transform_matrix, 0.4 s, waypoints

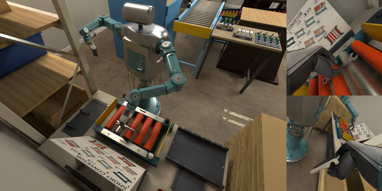R 288 -380 195, 0 0 -100, 31 95 0, 9, tips 17 30 106, 18 64 107, 7 44 75. L 607 314 120, 4 0 -100, -98 -19 -4, 21, tips 15 -29 125, 21 -65 126, 4 -64 125. Base. Camera 889 685 941, -51 -40 -76, -63 78 1
right matrix: -0.950 0.313 0.003 0.288 0.313 0.950 0.002 -0.380 -0.002 0.003 -1.000 0.195; gripper: 0.009; thumb: 0.017 0.030 0.106; index: 0.018 0.064 0.107; middle: 0.007 0.044 0.075
left matrix: 0.188 -0.981 0.039 0.607 -0.982 -0.188 0.005 0.314 0.003 -0.040 -0.999 0.120; gripper: 0.021; thumb: 0.015 -0.029 0.125; index: 0.021 -0.065 0.126; middle: 0.004 -0.064 0.125
base: 0.000 0.000 0.000

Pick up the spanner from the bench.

right matrix: -0.948 0.318 0.001 0.288 0.318 0.948 -0.001 -0.380 -0.001 0.000 -1.000 0.196; gripper: 0.008; thumb: 0.018 0.031 0.105; index: 0.018 0.063 0.107
left matrix: 0.186 -0.982 0.043 0.608 -0.982 -0.186 0.008 0.315 0.000 -0.044 -0.999 0.117; gripper: 0.020; thumb: 0.015 -0.030 0.125; middle: 0.004 -0.063 0.125
